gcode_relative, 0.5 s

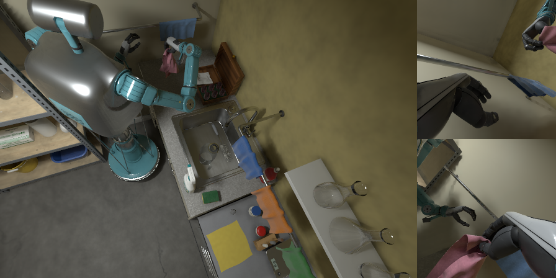R 454 -131 342, 12 47 -87, 23 84 48, 0, tips 15 43 122, 21 55 124, 4 54 123. L 467 100 275, 97 -24 -3, -3 -1 -100, 33, tips 15 -23 124, 21 -71 125, 4 -71 125. Base. Camera -365 -677 1278, 42 6 -91, 46 -88 15

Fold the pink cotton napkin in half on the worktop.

T2 G91 G1 X0.0 Y0.0 Z0.0 A0.0 B0.0 C0.0 S32.9
M100 (base) -5.8 -8.0 -9.5
